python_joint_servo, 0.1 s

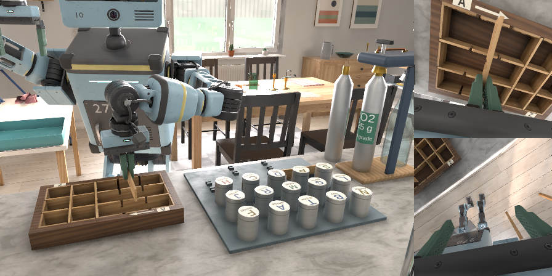R joints 155 42 -81 104 -47 115 -105, 345 -198 390, 0 0 -100, 0 -100 0, 110. L joints 111 27 -78 87 91 -101 -96, 530 131 105, -8 -2 -100, 41 -91 -1, 4. Torso joints 434. Base. Camera 1319 356 505, -94 -2 -35, -3 100 1
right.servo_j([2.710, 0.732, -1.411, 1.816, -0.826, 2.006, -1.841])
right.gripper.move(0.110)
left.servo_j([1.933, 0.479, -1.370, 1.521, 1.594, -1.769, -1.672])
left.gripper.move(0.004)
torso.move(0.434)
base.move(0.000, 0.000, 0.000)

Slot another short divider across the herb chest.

left.servo_j([1.921, 0.425, -1.374, 1.466, 1.572, -1.751, -1.733])
left.gripper.move(0.000)
